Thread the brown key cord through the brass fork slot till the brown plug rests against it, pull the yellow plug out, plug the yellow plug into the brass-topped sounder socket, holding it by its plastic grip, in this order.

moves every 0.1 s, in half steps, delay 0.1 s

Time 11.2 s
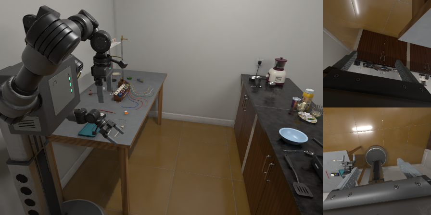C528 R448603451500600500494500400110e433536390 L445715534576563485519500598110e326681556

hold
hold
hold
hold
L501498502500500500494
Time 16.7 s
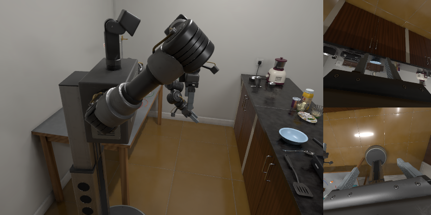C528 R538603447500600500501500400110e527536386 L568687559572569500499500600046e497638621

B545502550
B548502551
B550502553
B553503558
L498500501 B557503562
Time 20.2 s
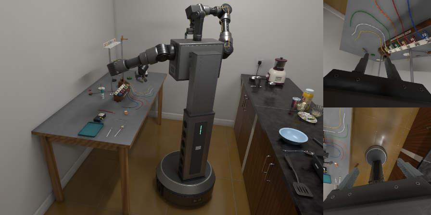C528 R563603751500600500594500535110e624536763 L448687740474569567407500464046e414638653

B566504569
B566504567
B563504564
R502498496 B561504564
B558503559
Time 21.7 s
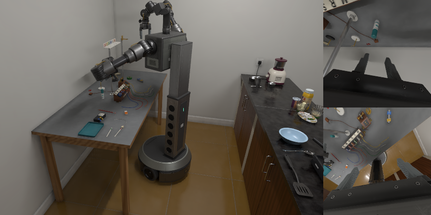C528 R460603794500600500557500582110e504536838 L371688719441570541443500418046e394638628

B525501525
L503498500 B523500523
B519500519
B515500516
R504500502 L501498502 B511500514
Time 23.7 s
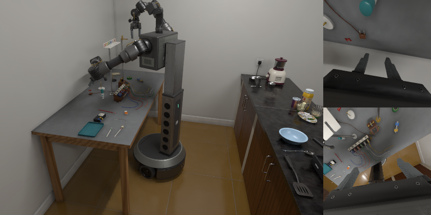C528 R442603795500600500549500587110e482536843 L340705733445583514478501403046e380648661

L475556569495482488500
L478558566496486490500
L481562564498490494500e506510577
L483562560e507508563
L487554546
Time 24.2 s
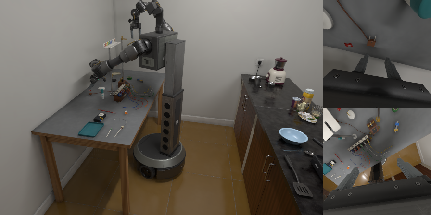C528 R442603795500600500549500587110e482536843 L335720750451587505489500401046e381651684

L492542531
L496522514
L500508506501502502500
hold
hold
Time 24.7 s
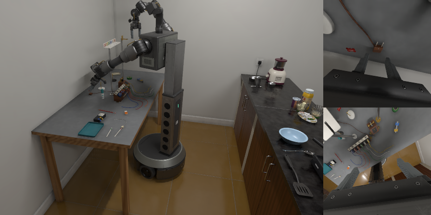C528 R442603795500600500549500587110e482536843 L334726754450587506488500401046e382652688

hold
L497510500504502499497
L493522501509506498495
L489538499514510498500
L487542503517512498500
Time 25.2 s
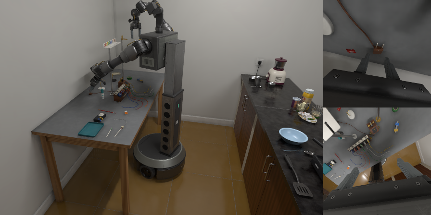C528 R442603795500600500549500587110e482536843 L332730754452587512485505401041e382653685

L489540502
L491530502
L495522504
L497514503
L498508501
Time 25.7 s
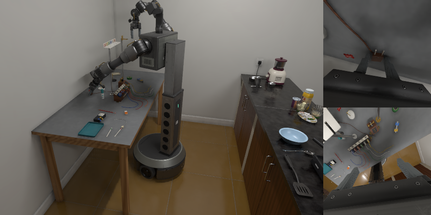C528 R442603795500600500549500587110e482536843 L330737755452586518482510402041e384656684

hold
hold
L502500499500500500460
hold
hold
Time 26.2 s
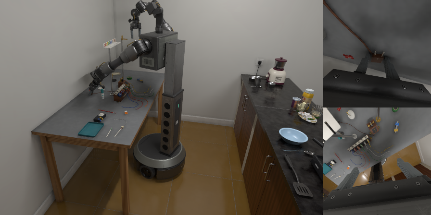C528 R442603795500600500549500587110e482536843 L330738755452586518482510402032e384656684

hold
hold
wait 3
L500488500
L500474500
L498456501e487480488
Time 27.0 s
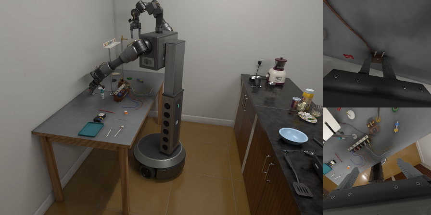C528 R442603795500600500549500587110e482536843 L330735755452586518481510402030e383655683

L499446498e483474486
L498428494500502500500e480470477
L500418487498508501500e479466470
L496414474495518504500
L496420464494526508500
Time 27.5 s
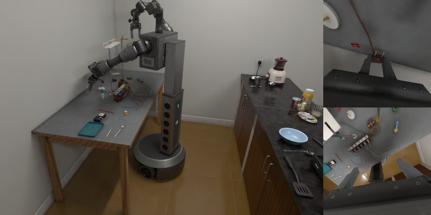C528 R442603795500600500549500587110e482536843 L330718752452585520476509403030e378647677

L495426457491534511500
L495432454489536512500
L492434451491538513500
L495434451491536513500
L495434451489536515500
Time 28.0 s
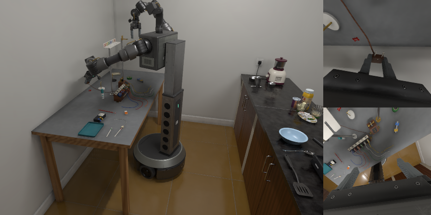C528 R442603795500600500549500587110e482536843 L329700741450582528447497415030e375637659

L496432453489536515500e498450433
L495430457490536516500
L497430460490536516500
L497428463490534516500
L497424463489534518500
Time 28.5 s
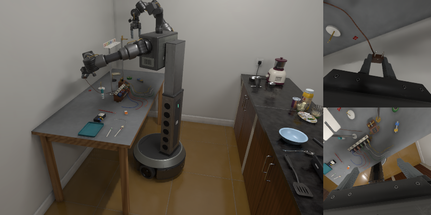C528 R442603795500600500549500587110e482536843 L328682730449577537425481436029e376626643

L498424467489534518500
L498422470490534519500
L499422472490534519500
L499420474489534520500
L499420477489532520500
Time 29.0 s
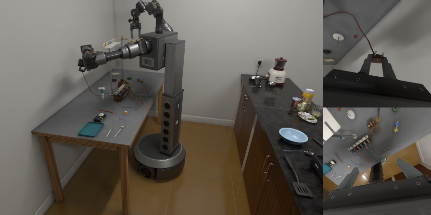C528 R442603795500600500549500587110e482536843 L327663722448573545415462463029e380616631

L500420479490532522500e515460468
L500418482488532523500e515458468
L501418483488530523500
L502416487488530523500
L502418487490530525500
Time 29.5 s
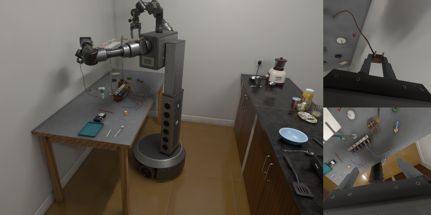C528 R442603795500600500549500587110e482536843 L328642717447567552418443491029e383607624

L502416490490530525500
L502416490490530525500
L502414493490528525500
L502416493488528526500
L503416495489528528500
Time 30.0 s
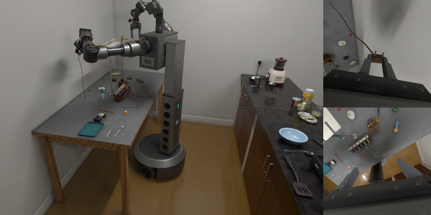C528 R442603795500600500549500587110e482536843 L328621715448561560434427516030e385601621

L503416495489528528500
L503416497489526528500
L503414497488526529500
L503414500489524530500
L503416500491524529500
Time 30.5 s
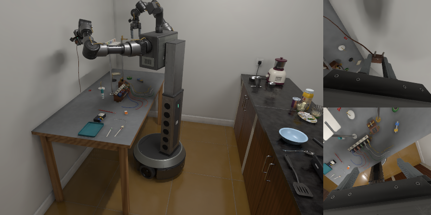C528 R442603795500600500549500587110e482536843 L329600714448554567460416537029e385595621

L503432500491520523500
L503452500493514517500
L501476502
L501492502500502503500e505492496
hold
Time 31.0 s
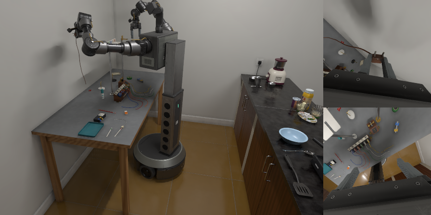C528 R442603795500600500549500587110e482536843 L329589714449550570475414544029e385591622

hold
hold
L500500500
hold
hold
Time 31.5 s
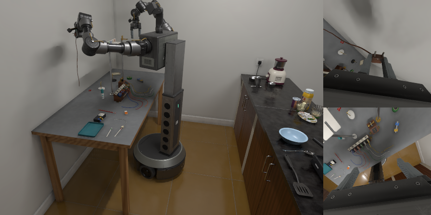C528 R442603795500600500549500587110e482536843 L329589714449550570476414544029e385590622

hold
hold
hold
hold
hold
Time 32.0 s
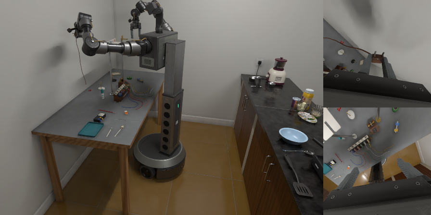C528 R442603795500600500549500587110e482536843 L329589714449550570476414544029e385590622

hold
hold
hold
hold
hold
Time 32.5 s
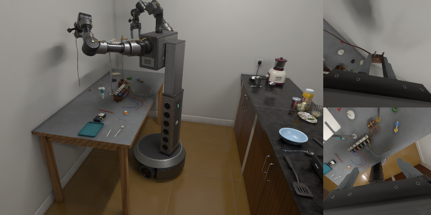C528 R442603795500600500549500587110e482536843 L329589714449550570475414544029e385590622

hold
hold
hold
hold
hold
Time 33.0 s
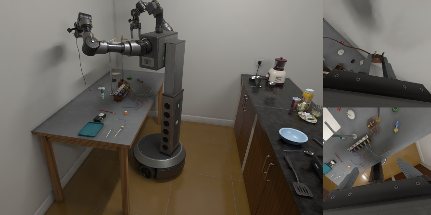C528 R442603795500600500549500587110e482536843 L329589714449550570475414544029e385590622

hold
hold
hold
hold
hold
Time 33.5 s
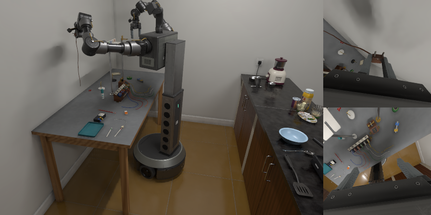C528 R442603795500600500549500587110e482536843 L329589714449550570475414544029e385590622

hold
hold
hold
hold
hold
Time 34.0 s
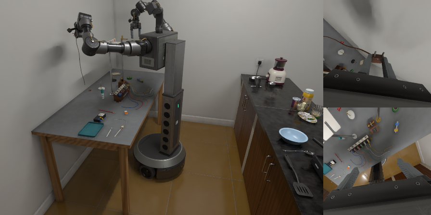C528 R442603795500600500549500587110e482536843 L329589714449550570475414544029e385590622

hold
hold
hold
hold
hold
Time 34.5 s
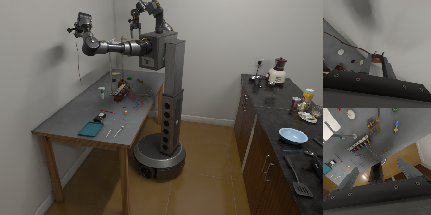C528 R442603795500600500549500587110e482536843 L329589714449550570475414544029e385590622

hold
hold
hold
hold
hold
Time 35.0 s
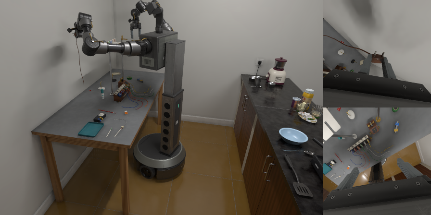C528 R442603795500600500549500587110e482536843 L329589714449550570475414544029e385590622

hold
hold
hold
hold
hold
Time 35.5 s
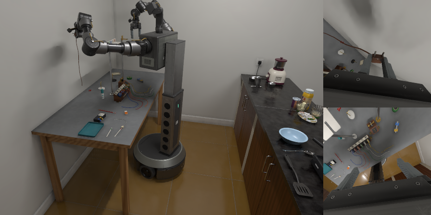C528 R442603795500600500549500587110e482536843 L329589714449550570475414544029e385590622

hold
hold
hold
B496500499
B485500497
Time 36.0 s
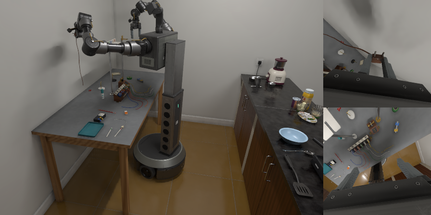C528 R442603795500600500549500587110e482536843 L329589714449550570475414544029e386590622

B471500494
B458500492
B447500490
B439501489
B434501487
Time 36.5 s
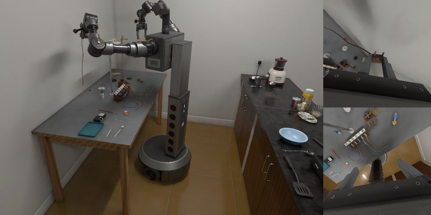C528 R464603786500600500551500586110e505536833 L349589708451550571477414545029e402590614

B434501487
B437501489
B441501489
B450500491
B461500494
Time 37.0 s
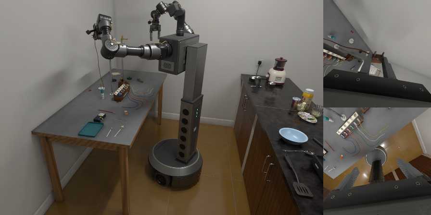C528 R494603771500600500555500584110e536536817 L375589699454550573479413545029e424590603

B475500496
hold
hold
hold
B499500500
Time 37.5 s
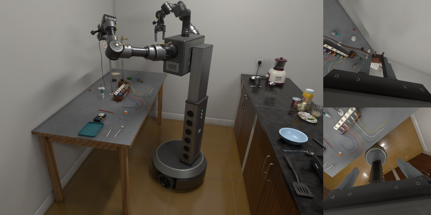C528 R498604769500600500556500583110e542536814 L379589697455550574479414546029e428590601

hold
R506502495500504500496 L519494494500500503500
R497514497497510497500e499500498 L538496499495504507500
R483532504495520494490e496500498 L556500510492508512500
R474548507492530491500e492504499 L576502524486512517500e506478495
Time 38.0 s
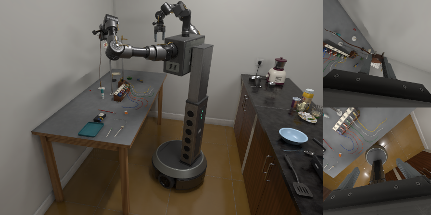C528 R498606768502600498561500579097e542536813 L387589697454550573484414548029e430590599

R473556505491536489492e484510500 L594500538484514522500e502464506
R474558504489538491500e483516504 L599498557483516523500e495446525
R476558502488538492492e476530515 L591498572483516523500e491432545
R474560504488540492500e473544526 L576502585484516522500e487424564
R470560505486538493492 L560504597484516522500e487420580
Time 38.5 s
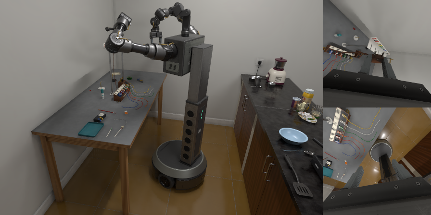C528 R491621769509599487583500555081e536542815 L409589711453551572507421560029e428576607

R467560505486538493500 L549506603484516522500e489420594
R470560502485538495492 L543506605483514523500e489426610
R473560502486540496500 L539508606486514523500e497432613
R473558502486540496492 L535506607486514523500e502442615
R472560501486540496500 L529508610486516523500e504456621
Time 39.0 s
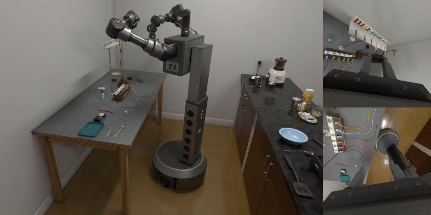C528 R483636770507596473597500524057e531558824 L419591738452551571530433568029e427558634

R472560501486538499492 L523510609484516522500e504472621
R469560501484538500500 L518512609486514523500e507482618
R467558502484538500492 L515512612486514523500e513490619
R469558503486538502500 L515514612486514523500e516498613
R469558503487538503492 L512514611486514523500e520502609
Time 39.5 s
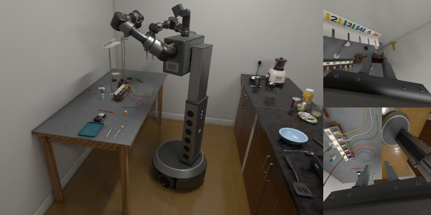C528 R475651770497592460600499490041e530574832 L424594766451552570550451571029e430553664

R469558503485538505500 L508516610486514523500e524506604
R467556502485538505496 L505518610486516523500
R466558503485540505500 L502520609486516523500
R466558503485540507500 L500522611486514523500
R466558506487540509500 L498522610486514523500
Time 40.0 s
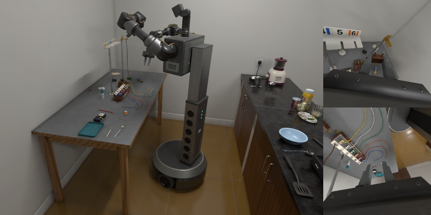C528 R467666771478586453591500458030e533592838 L425599794450551570567473569029e437556690

R467558505487538509500 L498524610486514523500
R466558506487538509500 L496526609486516523500
R466556506488538510500 L492528607487514522500
R464556507491538511500 L487532604487512519500
R464558507491540511500 L486532597490510516500
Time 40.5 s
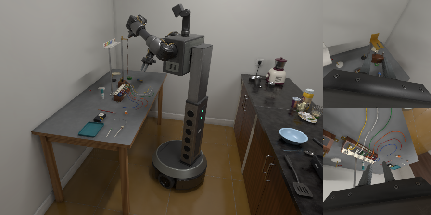C528 R458681773457578455572500430030e536609840 L424606822448551569578495562029e450565713

R463556509491540513500 L489526576495506510500
R463556509491538513500 L492516549
R461554507492538515500e508570488 L494506521
R461554507493538514500
R461554507495538515500
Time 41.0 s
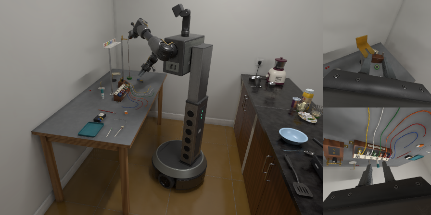C528 R449696776435569468544500410030e538627838 L423610834448550569580500560029e459572724

R460552508495540515500
R459552511496540517500
R458552513497538515500
R458550515500538516500
R454546514500538516500
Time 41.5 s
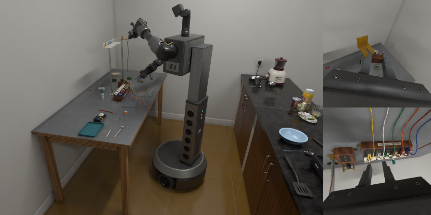C528 R439709779420559490512500401030e538646829 L422610833448550569580500560029e459572723

R452544512500540516500
R455538512500536516500
R464528510502528514500
R474518507502518509500
hold
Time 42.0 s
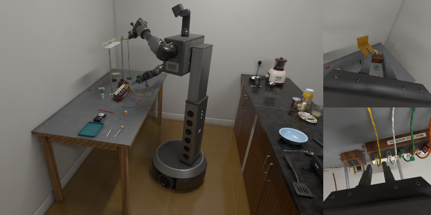C528 R429718782415551513485500401030e533659816 L422610833448550569580500560029e459572723

R494498500501504502500
hold
R499498498501500502500
hold
hold
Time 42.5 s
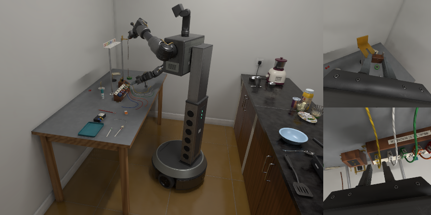C528 R428718782414550515483500401030e533659815 L422610833448550569580500560029e459572723

hold
hold
hold
hold
hold
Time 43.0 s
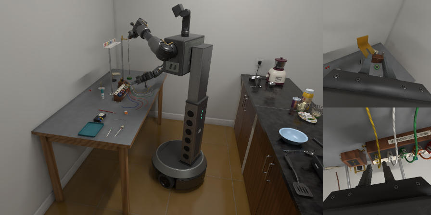C528 R428718782414550515483500401030e533659815 L422610833448550569580500560029e459572723

hold
hold
hold
hold
hold
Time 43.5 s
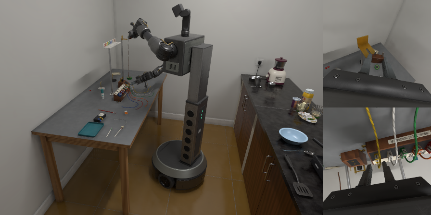C528 R428718782414550515483500401030e533659815 L422610833448550569580500560029e459572723

hold
L493498501
L484498503
L476498502
L473498502
